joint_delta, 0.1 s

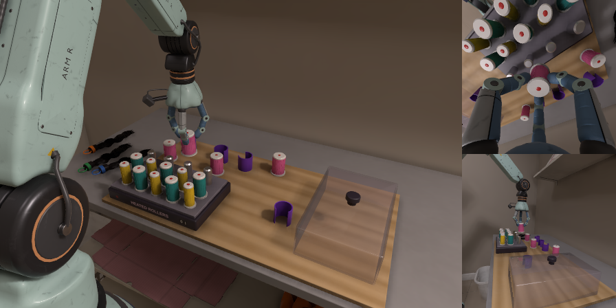R joints -2 19 104 -1 49 -13, 465 15 171, 0 -1 -100, 96 27 0, 32, tips 0 -24 146, 21 12 146, -21 12 146. Torso joints 277. Base. Camera -234 -344 578, 81 27 -51, 32 -95 0

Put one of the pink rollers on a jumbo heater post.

R429503494494505574485t500507498i493496497m508495497
